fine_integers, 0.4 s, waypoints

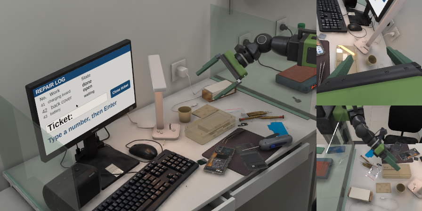R 420 -614 179, 72 -42 -56, -1 -81 59, 107. Camera 1571 524 1010, -54 -68 -49, -76 65 -5
41962,-61357,17864,23396,3043,9959,10700

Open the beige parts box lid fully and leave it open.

42687,-58205,10354,26200,2475,3782,11000
